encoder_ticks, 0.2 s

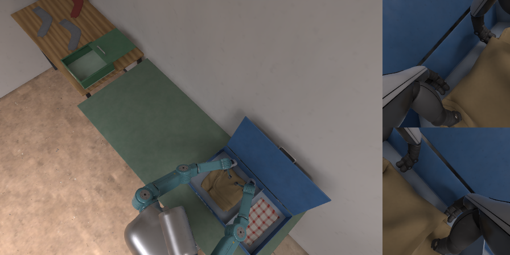R joints 72 -1 -73 29 50 -52 29, 652 -78 43, -16 -2 -99, 98 11 -16, 50, tips 15 14 124, 21 80 126, 4 79 125. L joints 67 2 -59 35 39 -56 26, 651 97 42, -16 2 -99, -98 10 16, 51, tips 15 -14 125, 21 -80 125, 4 -79 125. Torso joints 341. Base. Camera 74 -39 1827, 29 28 -91, 76 -65 4
2867,2039,1217,2378,2618,1456,2378,50,15,14,124,21,80,126,4,79,125,2815,2072,1372,2442,2489,1408,2346,51,15,-14,125,21,-80,125,4,-79,125,341,0,0,2048

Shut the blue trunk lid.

2865,2074,1211,2454,2599,1438,2419,50,15,14,124,21,80,125,4,79,125,2811,2091,1371,2492,2478,1392,2368,51,15,-14,124,21,-80,125,5,-80,125,341,0,0,2048
